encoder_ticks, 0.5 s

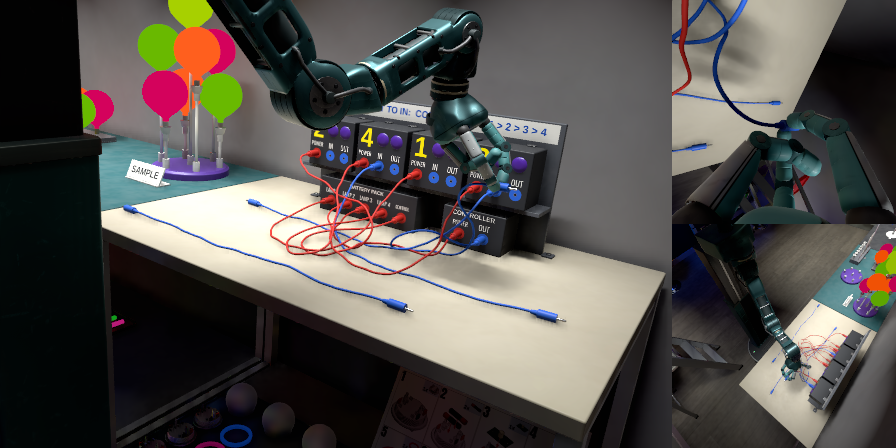R joints 24 33 87 5 -112 73, 522 -277 176, 6 -62 -78, -16 -78 60, 21, tips 0 30 107, 11 6 151, -12 7 150. Torso joints 715. Base. Camera -373 -567 367, 80 52 -29, 56 -82 8
2325,2420,3036,2110,769,2879,21,0,30,107,11,6,151,-12,7,150,715,0,0,2048

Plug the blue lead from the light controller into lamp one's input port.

2281,2295,3197,2104,786,2682,21,0,30,107,-12,-7,134,11,-6,134,715,0,0,2048
